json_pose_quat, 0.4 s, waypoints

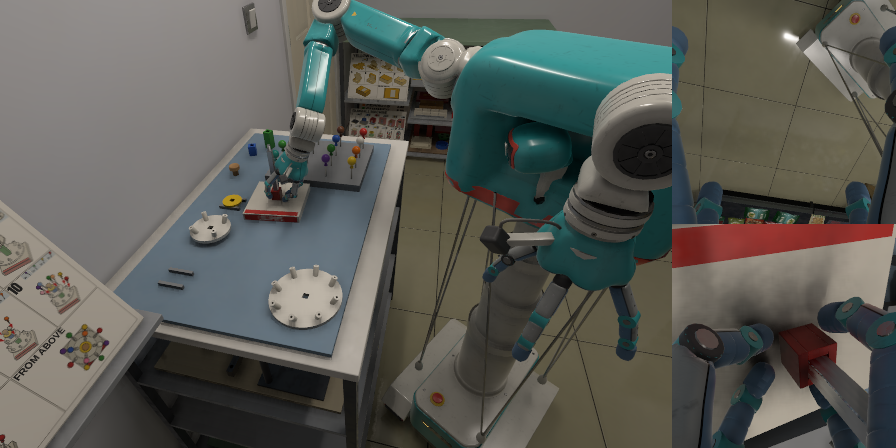R 321 -545 901, 26 -31 -92, -22 -94 25, 38, tips 0 -18 123, 35 0 124, 0 33 124, -17 0 123. L 429 129 1125, 0 0 -100, 0 -100 0, 126, tips 0 73 123, 73 0 123, 0 -73 123, -73 0 123. Base. Camera 771 155 1473, -52 -57 -64, -72 70 -4
{"right": {"position": [0.321, -0.545, 0.901], "rotation": [0.143, 0.974, -0.094, 0.147], "gripper": 0.038, "thumb": [0.000, -0.018, 0.123], "index": [0.035, 0.000, 0.124], "middle": [0.000, 0.033, 0.124], "ring": [-0.017, 0.000, 0.123]}, "left": {"position": [0.429, 0.129, 1.125], "rotation": [0.000, 1.000, 0.000, 0.000], "gripper": 0.126, "thumb": [0.000, 0.073, 0.123], "index": [0.073, 0.000, 0.123], "middle": [0.000, -0.073, 0.123], "ring": [-0.073, 0.000, 0.123]}, "base": [0.000, 0.000, 0.000]}

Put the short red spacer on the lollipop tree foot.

{"right": {"position": [0.318, -0.541, 0.911], "rotation": [0.143, 0.974, -0.094, 0.146], "thumb": [0.000, -0.020, 0.124], "index": [0.032, 0.000, 0.124], "middle": [0.000, 0.032, 0.125], "ring": [-0.023, 0.000, 0.125]}}
